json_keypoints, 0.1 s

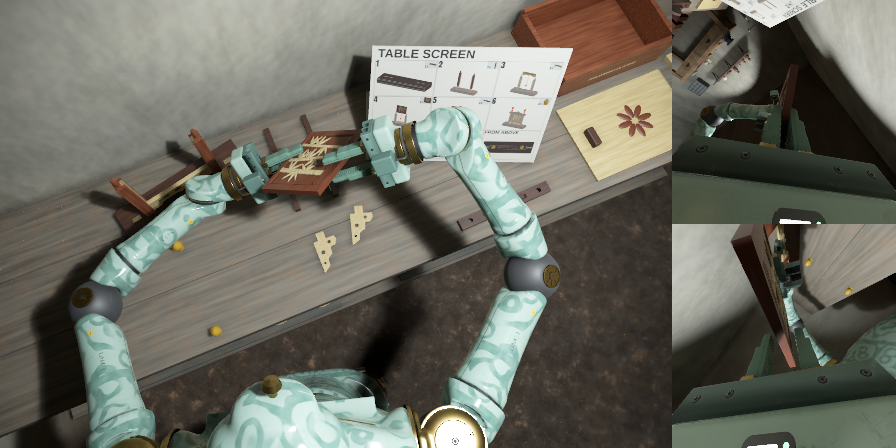R 544 -110 368, -4 91 -40, -58 -35 -74, 30. L 610 -47 285, 22 -94 27, 58 35 74, 10. Base. Camera 213 -83 1212, 26 -2 -96, -10 -99 0
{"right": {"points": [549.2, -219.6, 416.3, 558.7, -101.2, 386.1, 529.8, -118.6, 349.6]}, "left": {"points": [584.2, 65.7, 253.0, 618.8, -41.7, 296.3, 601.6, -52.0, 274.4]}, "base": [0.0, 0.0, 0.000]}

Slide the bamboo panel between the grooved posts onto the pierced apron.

{"right": {"points": [549.5, -224.7, 418.7, 558.9, -106.3, 388.5, 530.1, -123.7, 352.0]}, "left": {"points": [584.4, 65.7, 253.6, 616.0, -43.4, 293.5, 604.4, -50.3, 278.8]}}
